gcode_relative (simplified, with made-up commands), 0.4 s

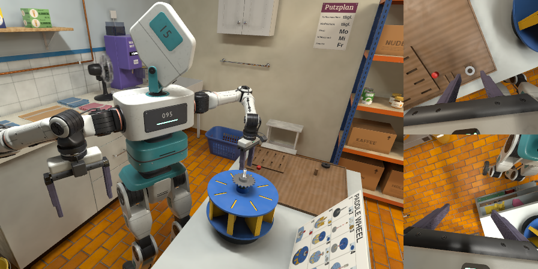R 328 -383 261, 0 0 -100, 0 100 0, 128. L 289 370 91, 0 0 -100, 16 -99 0, 59. Base. Camera 974 -443 768, -72 54 -44, 59 80 3

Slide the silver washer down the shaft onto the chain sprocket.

T2 G91 G1 X-2.1 Y4.0 Z-22.0 A-0.1 B0.0 C0.1 S59.0
